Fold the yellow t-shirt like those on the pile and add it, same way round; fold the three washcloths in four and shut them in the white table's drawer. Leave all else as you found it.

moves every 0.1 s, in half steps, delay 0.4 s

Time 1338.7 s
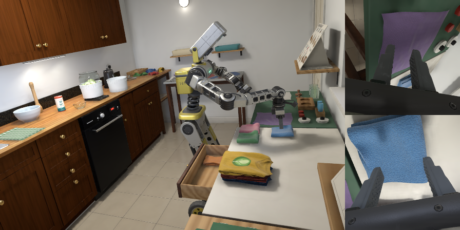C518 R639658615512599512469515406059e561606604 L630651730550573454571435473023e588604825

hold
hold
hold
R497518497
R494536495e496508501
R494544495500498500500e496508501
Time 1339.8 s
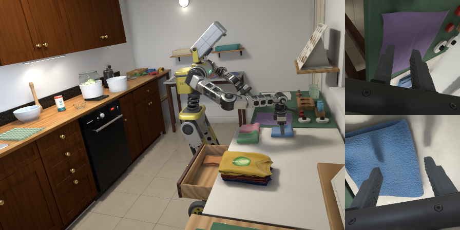C518 R639667611511598514465517408062e562607606 L630651730550574454571435473023e588604825

hold
R500504500
R500506500
R500508500
R499508498
R499510498
R500510500
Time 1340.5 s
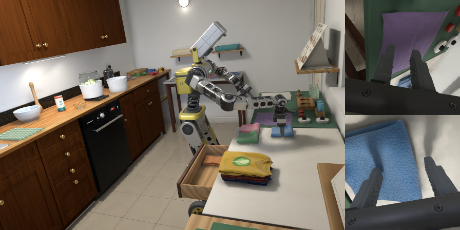C518 R639670611511598514465517408062e561608606 L630651730550573454571435473023e588604825

R500508500
R500508500
R500510500
R500510500
hold
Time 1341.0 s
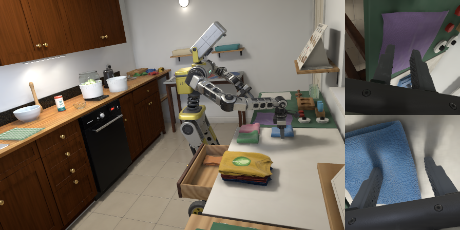C518 R639672611511598515465518408062e562609607 L630651730550573454571435473023e588604825

R500500500
hold
hold
hold
hold
